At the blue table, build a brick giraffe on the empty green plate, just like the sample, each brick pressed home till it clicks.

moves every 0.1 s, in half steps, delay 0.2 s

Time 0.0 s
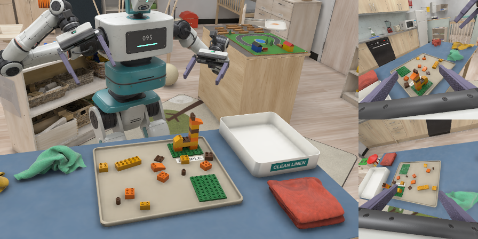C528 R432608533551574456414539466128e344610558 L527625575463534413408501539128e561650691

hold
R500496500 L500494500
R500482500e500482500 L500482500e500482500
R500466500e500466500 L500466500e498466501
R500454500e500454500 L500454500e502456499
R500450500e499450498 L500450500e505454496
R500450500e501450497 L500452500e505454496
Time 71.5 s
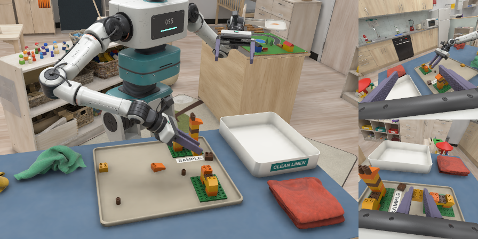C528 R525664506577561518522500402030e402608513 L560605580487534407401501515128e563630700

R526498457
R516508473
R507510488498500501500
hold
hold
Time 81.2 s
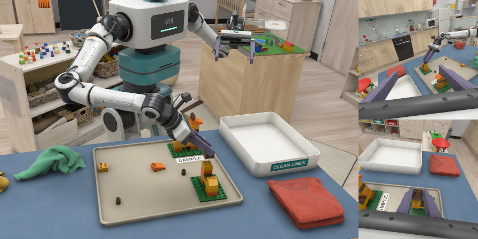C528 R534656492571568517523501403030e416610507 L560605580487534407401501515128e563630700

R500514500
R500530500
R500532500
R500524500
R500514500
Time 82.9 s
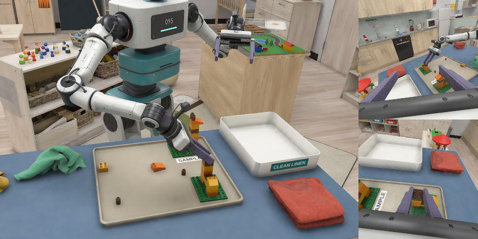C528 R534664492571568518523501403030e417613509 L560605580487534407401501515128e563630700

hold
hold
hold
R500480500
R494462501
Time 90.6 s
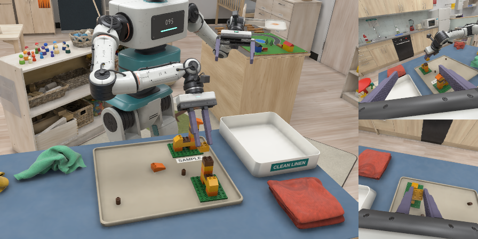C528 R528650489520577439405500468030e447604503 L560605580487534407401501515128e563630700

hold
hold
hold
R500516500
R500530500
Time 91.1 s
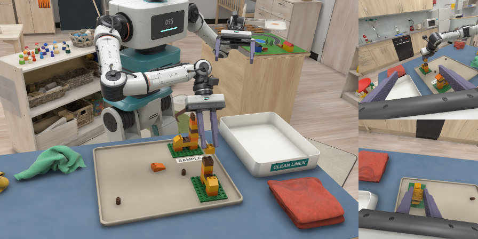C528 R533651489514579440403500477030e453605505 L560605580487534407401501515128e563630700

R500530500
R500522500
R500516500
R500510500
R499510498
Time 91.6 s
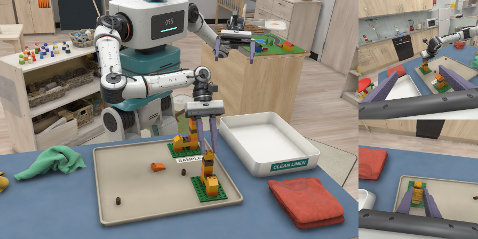C528 R533657489514579440403500477030e452607506 L560605580487534407401501515128e563630700

R499516498503500501500
R497520499
R497520499502498504500
R497518499
hold
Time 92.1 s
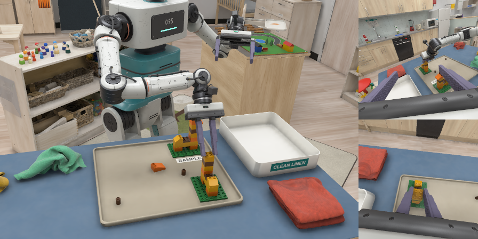C528 R533659489514579440403500477030e452608506 L560605580487534407401501515128e563630700

R497518499504500503500
hold
hold
R497510499501500502500
R498502501500500500511
R498500501
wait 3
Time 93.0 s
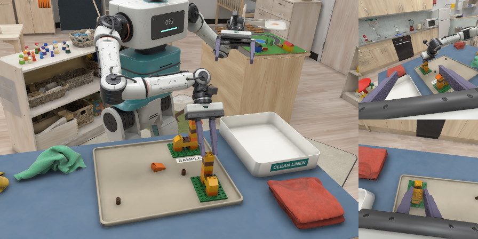C528 R533659489514579440403500477031e452608506 L560605580487534407401501515128e563630700

hold
R498478501
R493460503498498501500
R464472512493494499500
R432498525487488495523
R416514533484486494500
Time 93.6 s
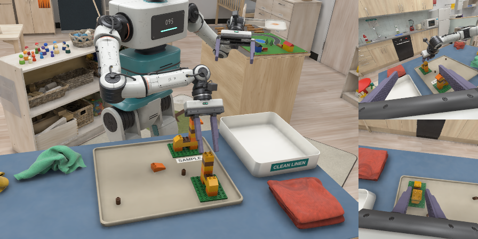C528 R532655489514579440403499476041e451607505 L560605580487534407401501515128e563630700

R412522534482486495500
R412530534481486493500
R413534536481486493500
R415542535484486494500
R422548532486488493500
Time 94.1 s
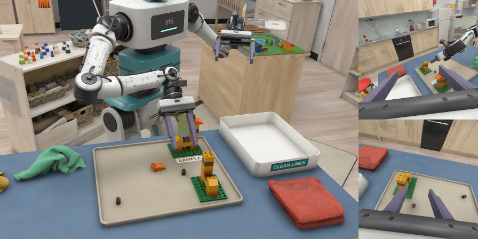C528 R510658498527568431407500464064e429608504 L560605580486534407401501515128e563630700

R438552527489490494500
R457552520491492495500
R476548511
R488540503
R496522500
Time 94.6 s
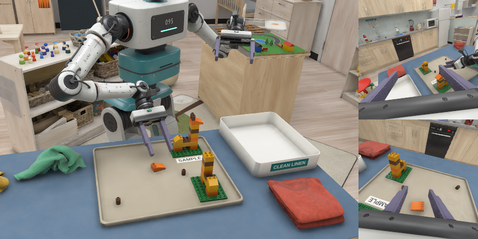C528 R492671506538557427411500454064e411610509 L560605580486534407401501515128e563630700

R500508500500500500500
hold
hold
hold
R500520500
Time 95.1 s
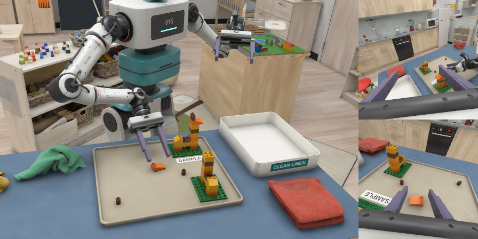C528 R490677507539556427412500453064e411612510 L560605580487534407401501515128e563630700

R500540500e512514503
R500544500e514514502
R500534500
R501524502
R500516500
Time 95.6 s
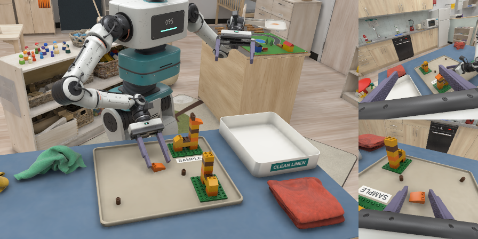C528 R490683507539556427412500453064e413614510 L560605580487534407401501515128e563630700

hold
hold
R501500502500498500460
R500500500500498500460
R500500500500500500460
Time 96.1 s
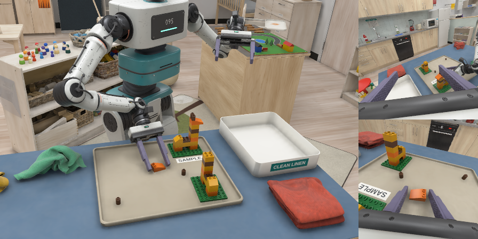C528 R490687507539556427412500453064e414616511 L560605580487534407401501515128e563630700

hold
hold
R500500500500500500460
R500500500500500500490
R500500500500500500490
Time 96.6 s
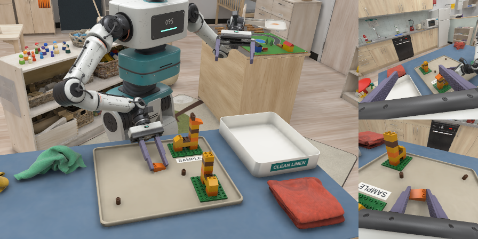C528 R490687507539556427412500453047e414616511 L560605580487534407401501515128e563630700

R500500500500500500490
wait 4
R500478500
R504456498498498501500
R513440494495490498500
R524430491493482494500
R533432487490474493500
R540440486489470492500
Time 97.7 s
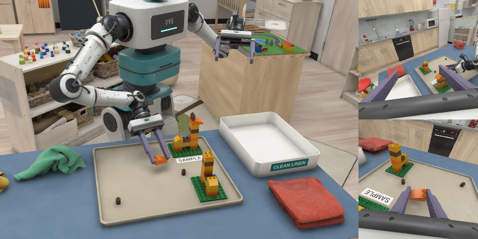C528 R492677506544554428414500448047e412612510 L560605580487534407401501515128e563630700

R542448487489466492500
R544456486492466493500
R544462486495466494500
R543466489495466494500
R541468489497464495500
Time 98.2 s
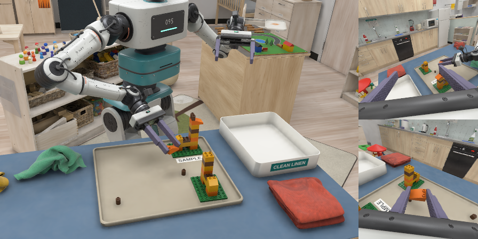C528 R504662502566545440433500426047e402598509 L560605580487534407401501515128e563630700

R541472489498464496500
R541474489499466498500
R540478490500466500500
R540480492501464502500
R538482491502466504500
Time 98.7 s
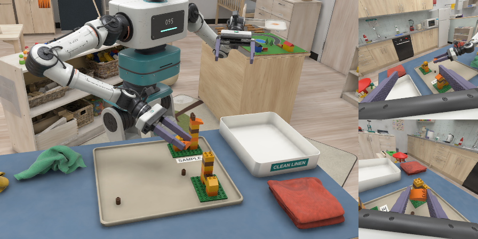C528 R515654499584541464461500408047e395589511 L560605580487534407401501515128e563630700

R530486493503472505500
R525492497503476505500
R523492498500478504500
R523490498499480503500
R520492500502484504500
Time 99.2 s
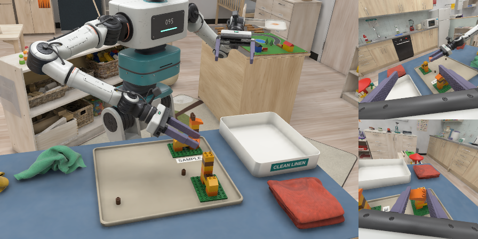C528 R524650497589545489488501401047e397586510 L560605580487534407401501515128e563630700

R515494495500486504500
R516494492498486505500
R518494492499482507500
R524494491499476512500
R526498490500472513500
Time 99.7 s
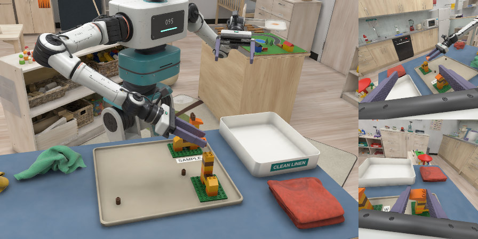C528 R529648496588548503504500400047e405578505 L560605580487534407401501515128e563630700

R523506492499476512500e558480486
R515510495497484508500e538498491
R506508499e512504497
hold
hold
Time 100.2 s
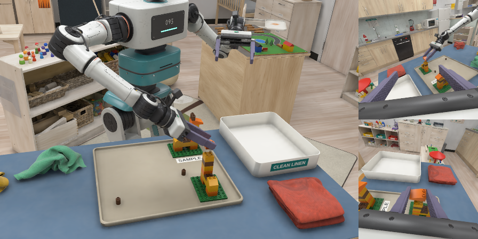C528 R534649493580557520524500403047e419571501 L560605580487534407401501515128e563630700

hold
R502516499
R502530499e501528497
R500530500502500499500
R497522499
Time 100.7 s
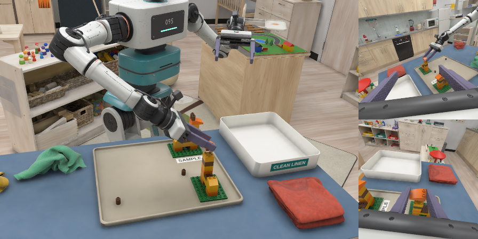C528 R534651494580557520524500403047e420572501 L560605580487534407401501515128e563630700

R500514500
R502510499e497514499
R500512500
R496516502499500503500
R496520500
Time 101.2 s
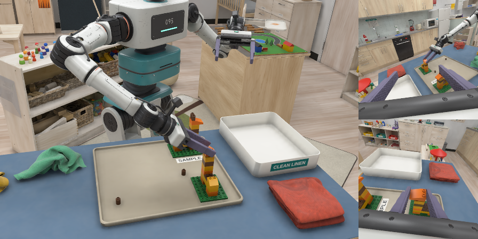C528 R534656494580556520524501403047e420578500 L560605580487534407401501515128e563630700

R496524500502500504500
hold
hold
hold
R498510501
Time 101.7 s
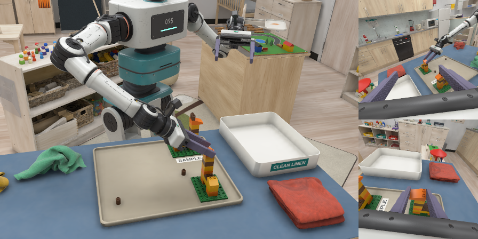C528 R534657494581555520524501403047e420580500 L560605580487534407401501515128e563630700

R500502500501500502511
R500500500500500500500
hold
hold
hold
hold
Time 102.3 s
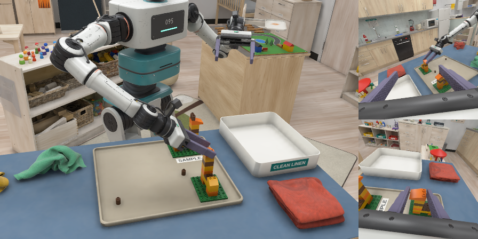C528 R534657494581556520524501403058e420580500 L560605580487534407401501515128e563630700

R500480500
R494462496501500497500
R466468485503506492500
R438488472503510488475
R421500464503512483500
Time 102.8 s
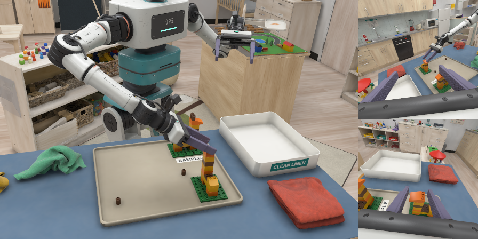C528 R533652493582554520523501403058e418578501 L560605580487534407401501515128e563630700

R414506458501514484500
R412510457501514488500
R410512458501512493500
R410516458502514495500
R412520457501514497500
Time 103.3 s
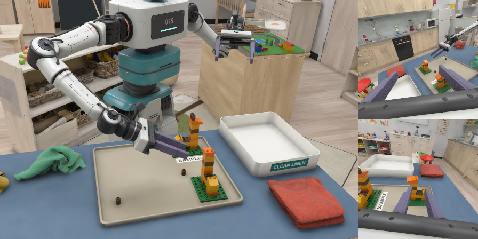C528 R510653483590543510511501401033e398583509 L560605580487534407401501515128e563630700

R412522459501514502500
R411526460500514504500
R411530460500512509500
R411534460499512512500
R413538461500514513500
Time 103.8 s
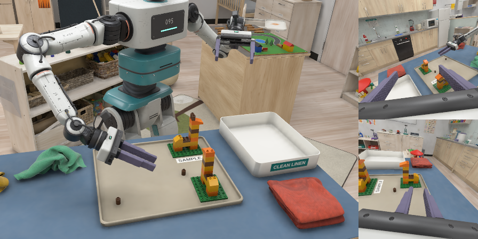C528 R485659471590544498497501400033e387582516 L560605580487534407401501515128e563630700

R417544464501512517500
R432546468503510516500
R450548477501508513500
R472544487500506509500
R486538493
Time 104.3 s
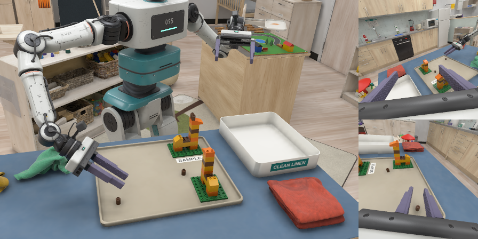C528 R465669462583555490487501401033e384581518 L560605580487534407401501515128e563630700

R496522497
hold
hold
hold
R500520500
R500542500
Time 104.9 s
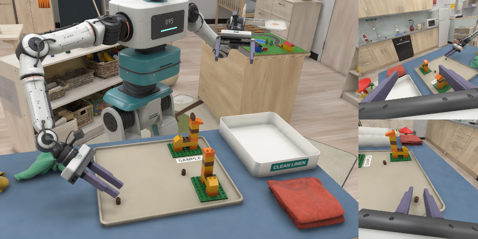C528 R461676460581558488485500401033e387582516 L560605580487534407401501515128e563630700

R501544502
R500536500
R498524501
R500516500
hold
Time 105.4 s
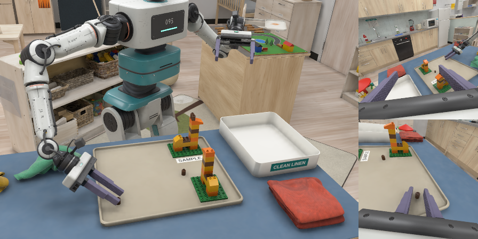C528 R461685461581558488485500401033e392586512 L560605580487534407401501515128e563630700

hold
hold
R500500500500500500467
hold
hold
hold
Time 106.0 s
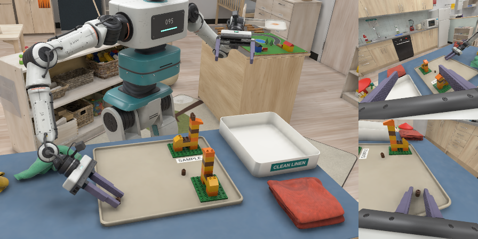C528 R461687461581558488485500401033e394587511 L560605580487534407401501515128e563630700

hold
hold
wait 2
R503476501
R505452502
R519434507501496497500
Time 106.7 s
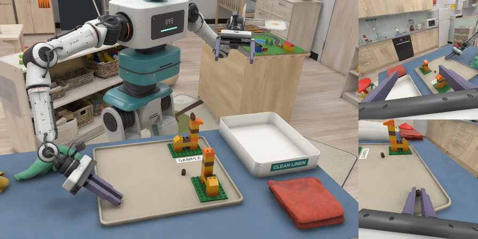C528 R461686461581558488485500401015e394587511 L560605580487534407401501515128e563630700

R535426514500494496500
R555424523499492494500
R571426529500490491500
R583436532500486491500
R586444533499486494500
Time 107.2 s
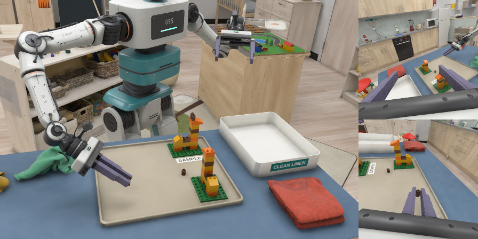C528 R471667464583555491489500401015e385581518 L560605580487534407401501515128e563630700

R589450535500486496500
R592454536500486496500
R594458536501486497500
R592462536500486500500
R593466538500486500500
